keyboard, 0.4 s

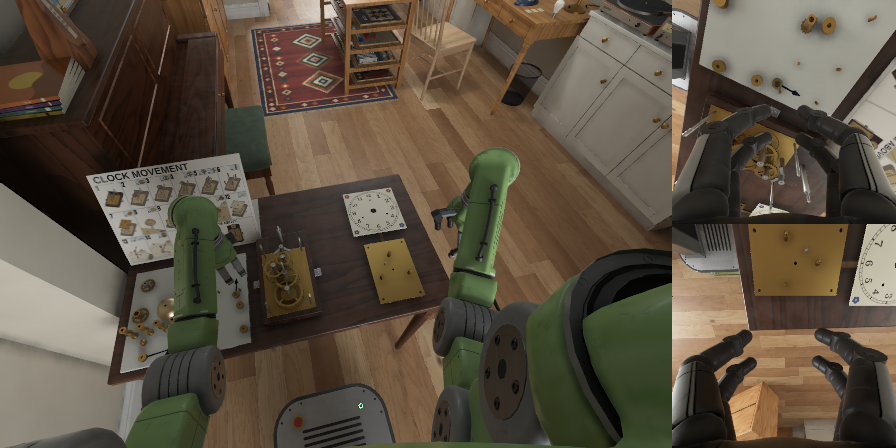R 303 652 403, 0 100 0, -22 0 98, 69, tips 18 -43 147, 18 42 147, -18 42 147, -18 -42 146. L -288 730 354, 1 100 1, -62 0 79, 28, tips 19 22 147, 18 -22 146, -18 -22 147, -18 22 147. Base. Camera 860, 0 82 57, 100 0 0

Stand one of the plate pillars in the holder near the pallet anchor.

L> a75 f15 s59 q3
